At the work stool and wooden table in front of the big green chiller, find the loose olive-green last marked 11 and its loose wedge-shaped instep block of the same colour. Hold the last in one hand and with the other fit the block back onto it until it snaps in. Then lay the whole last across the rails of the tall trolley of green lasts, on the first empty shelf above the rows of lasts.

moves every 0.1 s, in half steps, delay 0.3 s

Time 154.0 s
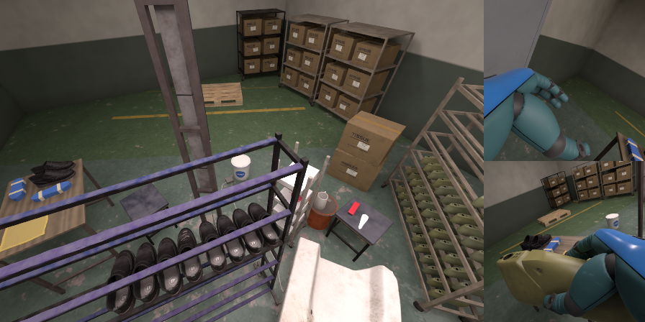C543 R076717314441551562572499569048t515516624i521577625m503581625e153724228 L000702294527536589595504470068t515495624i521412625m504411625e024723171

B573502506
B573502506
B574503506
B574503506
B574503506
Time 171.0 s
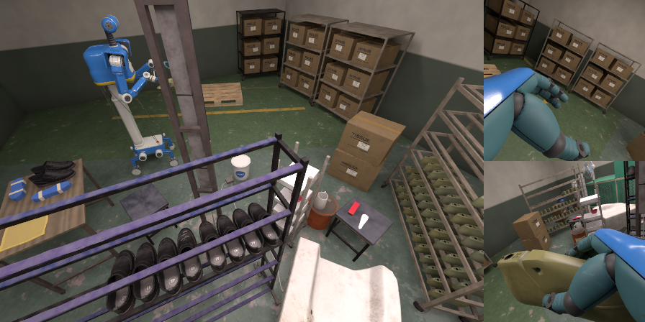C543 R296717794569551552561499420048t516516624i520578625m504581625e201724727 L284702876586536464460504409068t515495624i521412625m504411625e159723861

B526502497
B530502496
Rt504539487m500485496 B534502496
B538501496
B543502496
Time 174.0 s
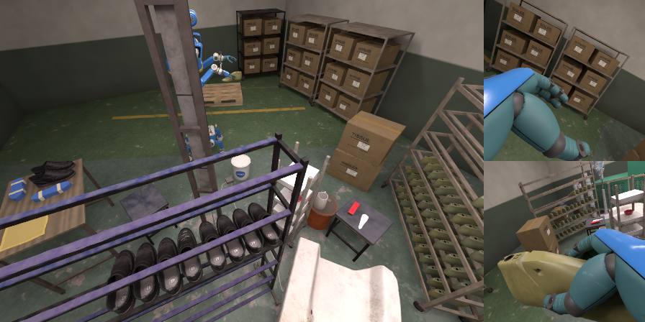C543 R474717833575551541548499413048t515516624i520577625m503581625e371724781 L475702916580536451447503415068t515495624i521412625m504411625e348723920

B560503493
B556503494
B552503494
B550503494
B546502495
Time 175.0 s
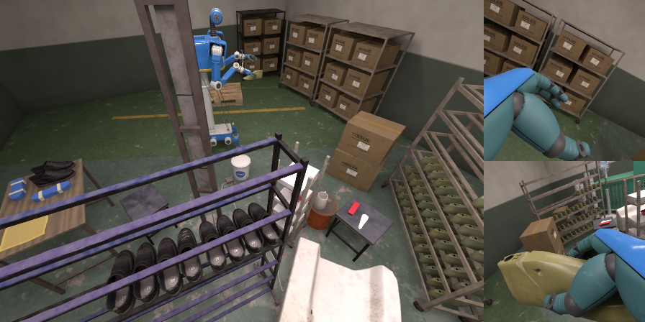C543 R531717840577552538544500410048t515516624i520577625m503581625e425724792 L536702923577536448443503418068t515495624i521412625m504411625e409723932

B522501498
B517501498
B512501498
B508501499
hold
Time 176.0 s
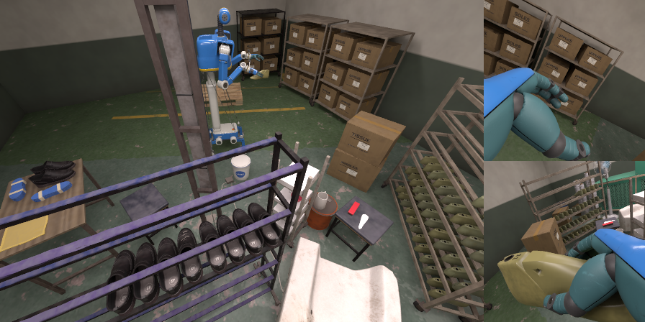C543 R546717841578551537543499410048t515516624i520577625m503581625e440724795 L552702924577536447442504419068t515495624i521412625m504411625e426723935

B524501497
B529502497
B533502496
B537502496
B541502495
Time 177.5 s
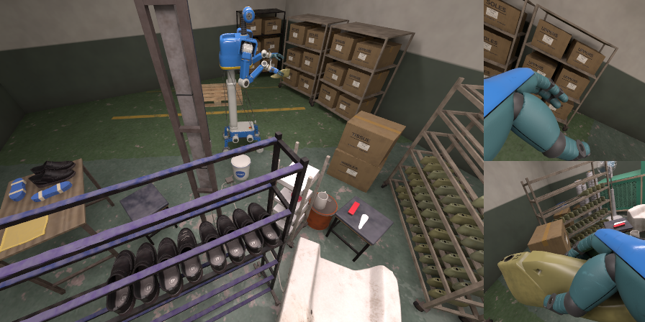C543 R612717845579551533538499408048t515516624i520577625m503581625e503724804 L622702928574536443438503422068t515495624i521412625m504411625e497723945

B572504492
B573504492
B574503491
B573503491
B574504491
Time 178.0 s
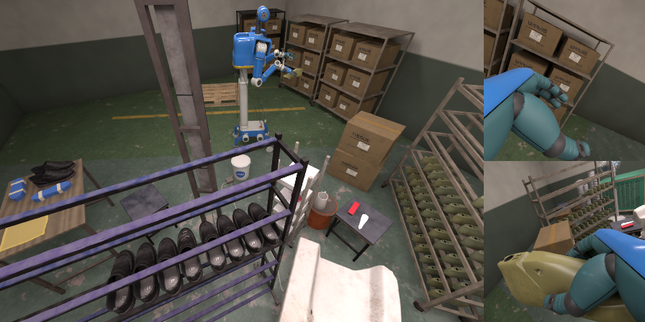C543 R649717845580551530535499407048t515516624i520577625m503581625e540724808 L662702928572536441435503424068t515495624i521412625m504411625e538723949

B574504492
B575504492
B575503491
B574503491
B573504492
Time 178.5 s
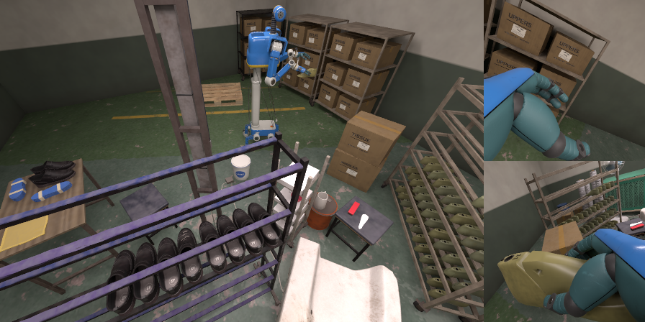C543 R693717844581551527532499405048t515516624i520577625m503581625e578724811 L708702926570536438433503426068t515495624i521412625m504411625e580723952

B571504492
B569503492
B567503492
B566503492
B562503493
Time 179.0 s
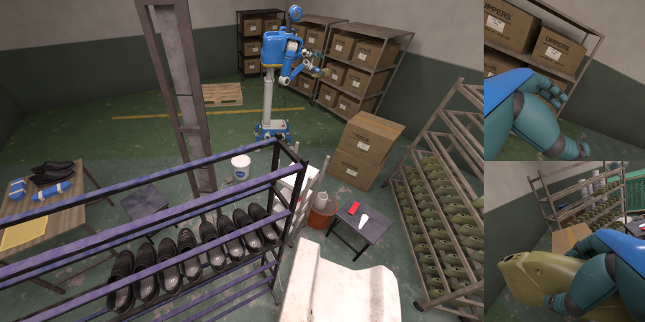C543 R728717843582552525529499404048t515516624i520577625m503581625e615724813 L746703924568536436431503428068t515495624i521412625m504411625e622723953

B560503493
B557503493
B554503494
B551503494
Rt503539487m502484496 B546502495
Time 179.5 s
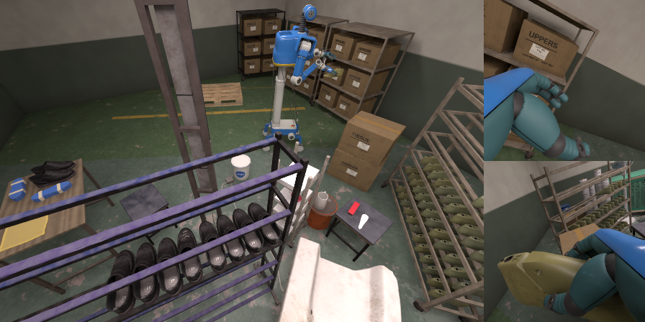C543 R760717840583552523527500404047t515516624i520577625m503581625e647724813 L781703920566536434429503430068t515495624i521412625m504411625e658723953

B543502495
B540502495
B535502496
B531502497
B527502497
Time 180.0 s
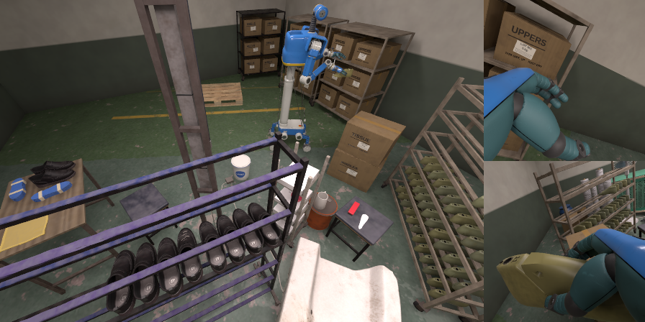C543 R785717837583551521525500403047t512517624i520577625m504581625e671724813 L807702917565536433427503432068t515495624i521412625m504411625e685723953

Rt507539487i500476494 B523501497
B518501498
B513501498
B509500499
hold
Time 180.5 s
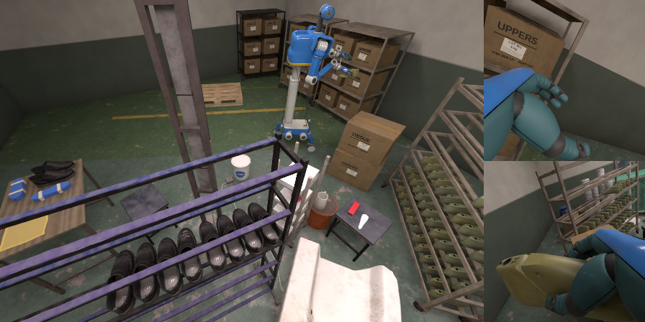C543 R798717836583552520524499403047t512517624i521577625m504581625e684724812 L821703916564536432426503432068t515495624i521412625m504411625e699723952

Rt508539486
hold
hold
hold
hold
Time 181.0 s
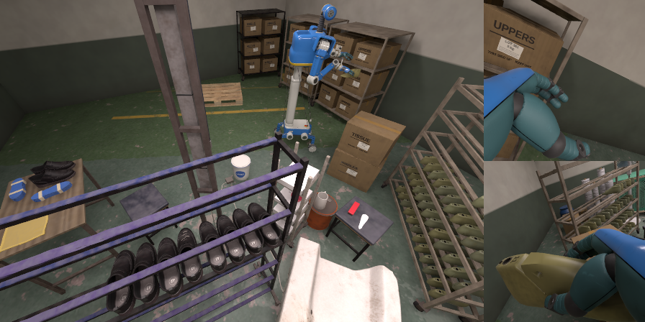C543 R800717835583551520523500403047t514517624i521577625m504581625e686724812 L823702915564536432426503433068t515495624i521412625m504411625e702723952

B501500500
B506502497
B514505493
B524508489
B533510485
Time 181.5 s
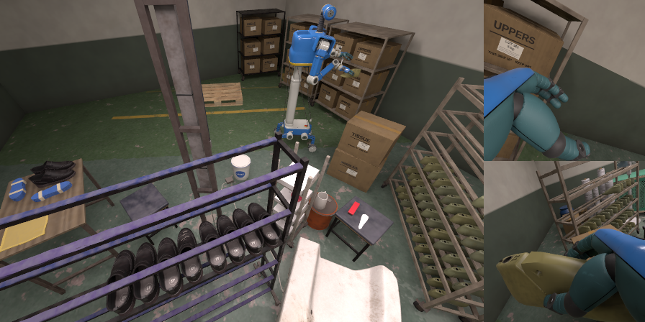C543 R800717835584551520523499403047t515517624i521577625m504581625e687724812 L824702915564536432426504433068t515495624i521412625m504411625e703723952

B540512482
B547514479
B554516476
B559517473
B561518471
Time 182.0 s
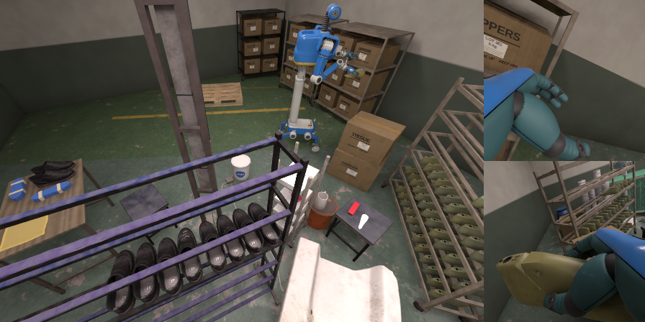C543 R817717832585551515517500402047t515517624i521577625m504581625e702724816 L845702910560536428422504437068t515495624i521412625m504411625e726723955

B564519470
R498496500t507539487m500484495 B565519471
B566519470
B564519470
B562518472
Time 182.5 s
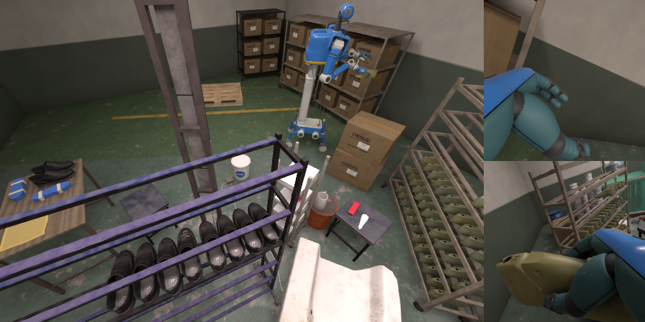C543 R846717824586551505507499400047t515517624i521577625m504581625e730724821 L882702899551536422416503446068t515495624i521412625m504411625e769723956

B558517474
B553516476
B546514479
B539512481
B531509485
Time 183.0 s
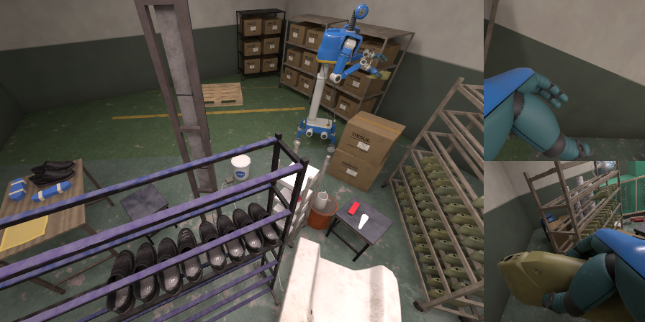C543 R873717814586552496496499400047t517516624i521577625m504580625e757724823 L918703885543536417411503455068t515495624i521412625m504411625e810723953

B523507489
B514504494
hold
Rt503539487m500485496 B503501499
B506501499
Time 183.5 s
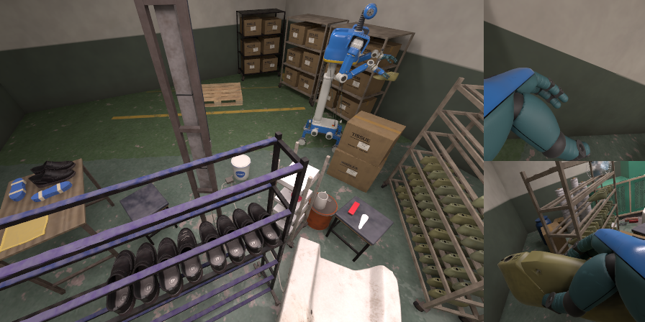C543 R886717808585552492491499400047t517516624i521577625m504580625e769724822 L933703876539536415409503460068t515495624i521412625m504411625e829723950

B511501498
B516501497
B521502496
B526503495
B530503494
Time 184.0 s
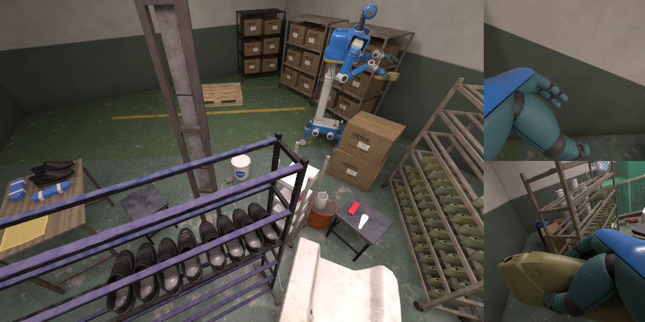C543 R888717806586551491490499400047t516516624i521577625m503580625e774724821 L936702874538536415408504460068t515495624i521412625m504411625e834723948

B534503494
B538503493
B542503492
B546503491
B550504491
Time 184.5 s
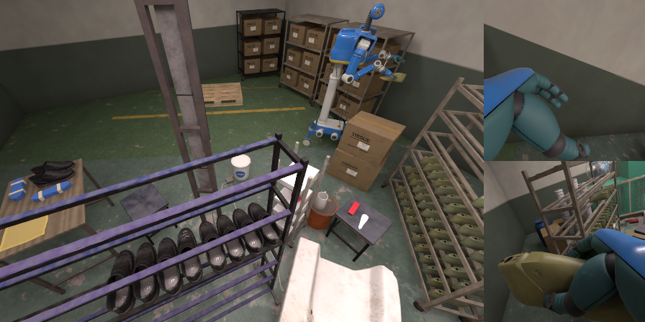C543 R903717798585551490488499401047t516516624i521577625m503580625e789724816 L952702865536536414407504462068t515495624i521412625m504411625e852723942

B553505490
B555505490
B558505489
B561505488
B564505488
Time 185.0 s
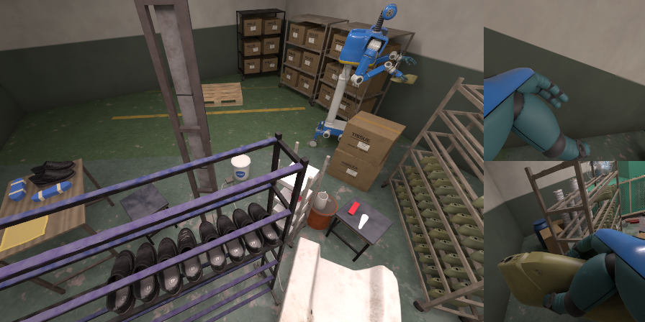C543 R926717785585551487485500401047t516516624i521577625m503580625e812724807 L978702850533536413406503466068t515495624i521412625m504411625e880723930

B567505488
B568505487
B571505486
B572505486
Rt503539487m502485496 B573506487
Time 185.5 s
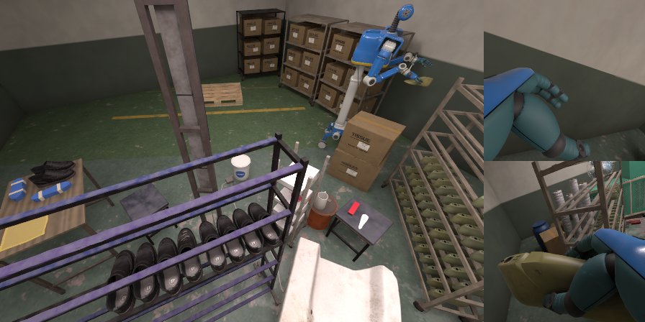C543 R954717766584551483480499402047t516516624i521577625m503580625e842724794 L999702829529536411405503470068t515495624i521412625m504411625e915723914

B574506486
B573506486
B574506486
B574506486
B574505486
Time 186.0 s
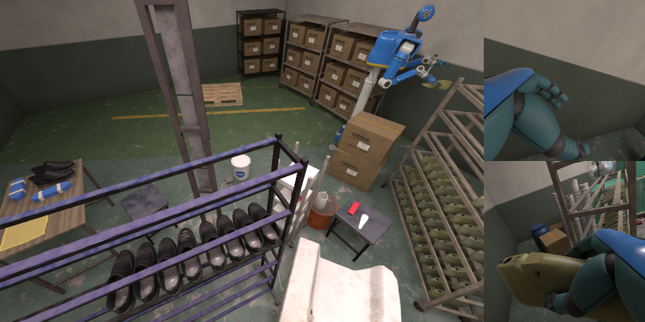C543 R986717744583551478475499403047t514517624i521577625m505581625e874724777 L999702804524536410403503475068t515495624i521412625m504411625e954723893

B573505486
B573506486
B572506487
B571506487
Rt507539487m500484496 B569505487
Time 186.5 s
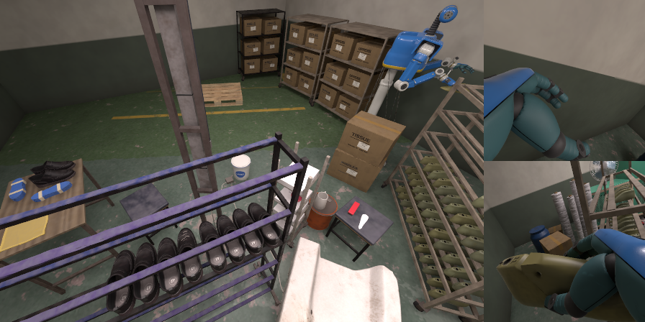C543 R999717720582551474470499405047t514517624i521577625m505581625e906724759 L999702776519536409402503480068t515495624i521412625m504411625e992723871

B568505487
B565505488
B562505488
B559505489
B556505490
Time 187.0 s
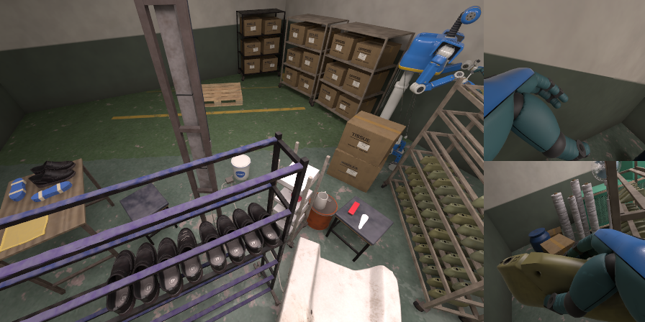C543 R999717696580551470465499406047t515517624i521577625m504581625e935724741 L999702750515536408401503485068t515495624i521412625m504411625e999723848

B553504490
B549504490
B546504491
B543504492
B538503493
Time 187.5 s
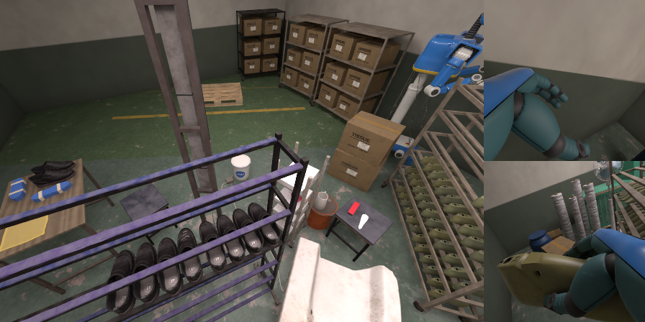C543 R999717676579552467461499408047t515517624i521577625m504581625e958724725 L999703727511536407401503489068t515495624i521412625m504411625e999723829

B534503494
B530502494
B525502495
B521502496
B517502497
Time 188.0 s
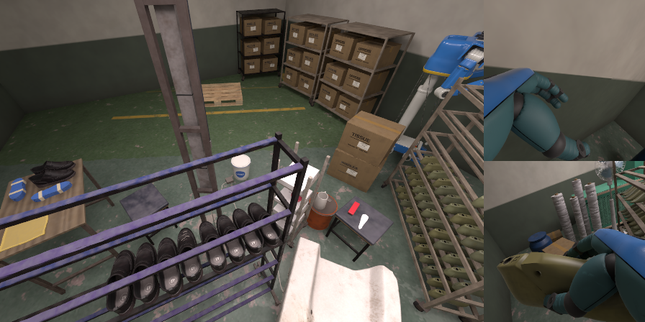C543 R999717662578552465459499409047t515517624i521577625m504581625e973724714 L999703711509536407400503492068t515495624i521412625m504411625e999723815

B512501498
B507500499
B503500499
B506501496
Rt507539487 B514504491
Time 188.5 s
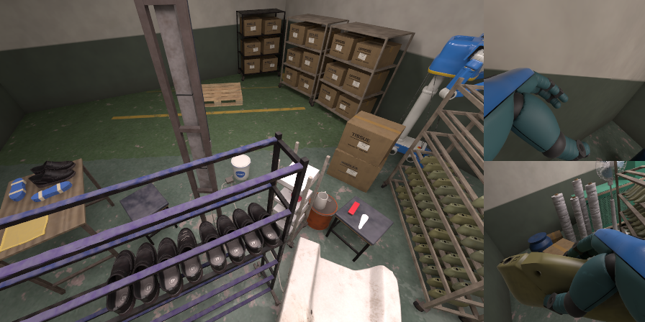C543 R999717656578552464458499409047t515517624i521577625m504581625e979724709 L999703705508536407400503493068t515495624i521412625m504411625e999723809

B524506485
B534508480
B543510474
B550511469
B556512465
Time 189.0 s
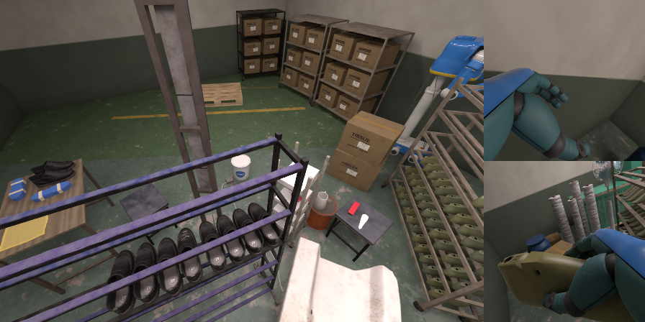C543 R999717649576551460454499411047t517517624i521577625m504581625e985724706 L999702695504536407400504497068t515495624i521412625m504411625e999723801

B562513463
B564514461
B567514459
B564514461
B562513462
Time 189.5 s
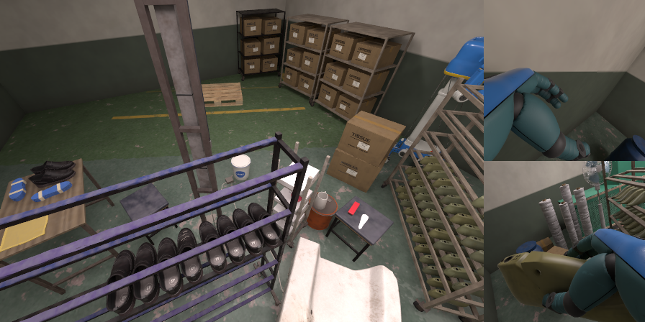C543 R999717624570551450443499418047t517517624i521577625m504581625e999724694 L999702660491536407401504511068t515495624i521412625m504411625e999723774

B560513463
B555512467
B547510471
B539509475
B529507482
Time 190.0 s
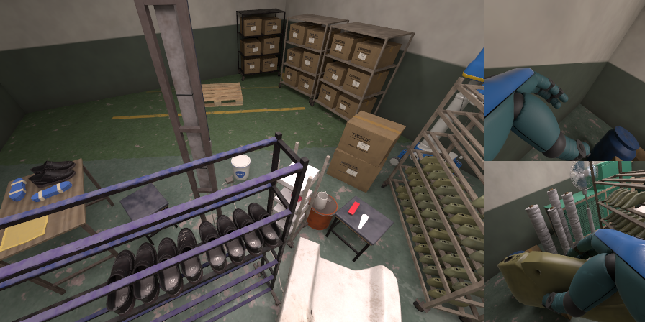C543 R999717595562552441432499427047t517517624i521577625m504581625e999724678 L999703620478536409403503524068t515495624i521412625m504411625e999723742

Rt504539487 B521505487
B511502493
hold
hold
hold
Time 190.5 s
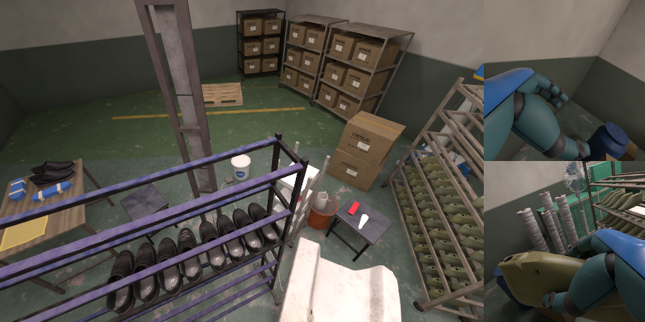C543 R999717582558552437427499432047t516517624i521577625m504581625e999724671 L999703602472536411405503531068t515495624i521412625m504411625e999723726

hold
hold
hold
hold
hold
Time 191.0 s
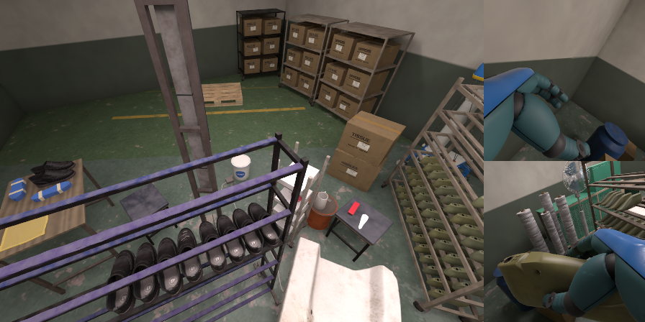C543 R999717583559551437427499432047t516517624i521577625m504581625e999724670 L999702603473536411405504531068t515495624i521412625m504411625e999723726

hold
B503500497
B510501490
B520503481
B530504472
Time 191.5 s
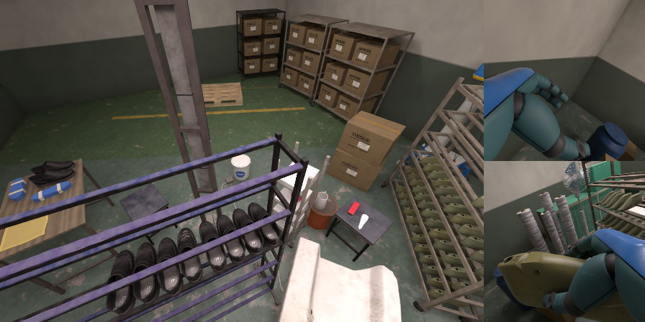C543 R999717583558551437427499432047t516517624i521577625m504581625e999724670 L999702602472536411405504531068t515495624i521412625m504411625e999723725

B540505464
B549505456
B556505449
Rt503539487m501485497 B561505443
B564506440
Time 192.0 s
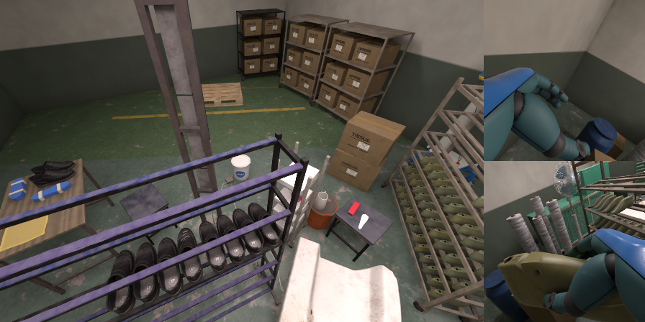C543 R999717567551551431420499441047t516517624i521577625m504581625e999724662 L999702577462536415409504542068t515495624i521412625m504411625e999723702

B566506438
B567506437
B567505438
B563505441
B559505445
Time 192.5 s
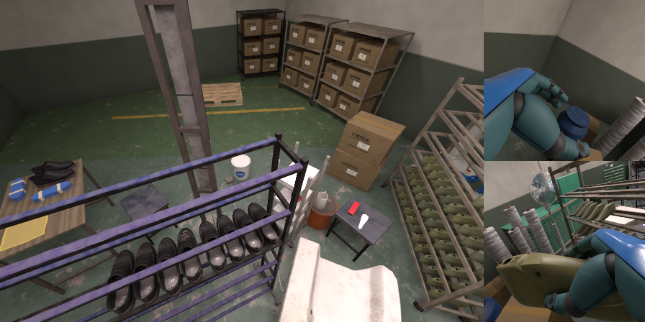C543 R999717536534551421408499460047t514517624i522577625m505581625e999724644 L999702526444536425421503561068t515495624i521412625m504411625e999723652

B555506449
Rt507539487m500484496 B547505457
B538504464
B530503472
B520503481
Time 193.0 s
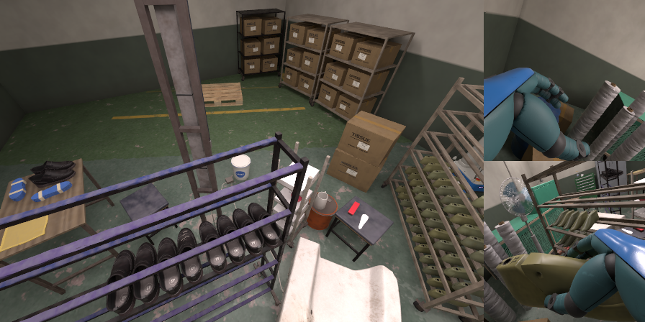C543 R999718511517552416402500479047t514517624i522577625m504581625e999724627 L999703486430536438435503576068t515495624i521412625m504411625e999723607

B509502491
B502501495
B501503491
B502507482
B504510473
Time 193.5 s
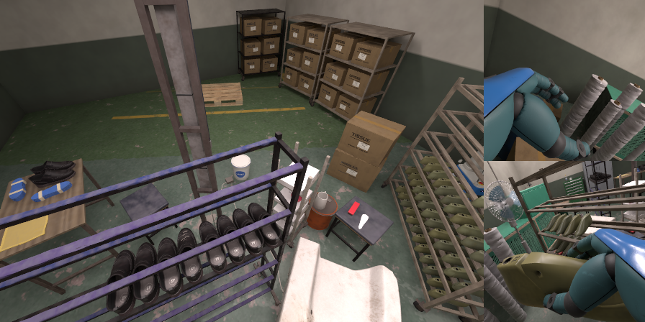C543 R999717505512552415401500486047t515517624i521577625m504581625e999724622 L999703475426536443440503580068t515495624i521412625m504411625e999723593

B507513464
B509516455
B510519448
B511521442
B512523436
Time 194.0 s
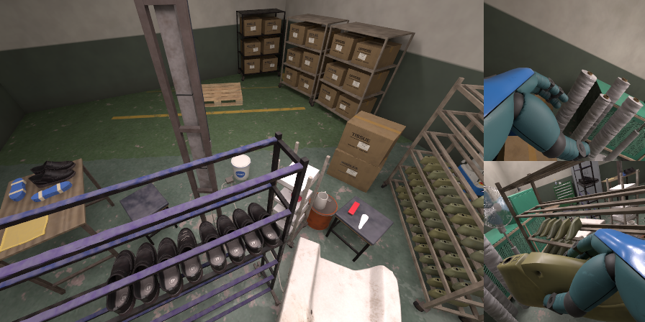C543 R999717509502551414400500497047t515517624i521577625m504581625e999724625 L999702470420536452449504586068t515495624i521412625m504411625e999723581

B513524430
B514526426
B515527423
B516528421
B516528419
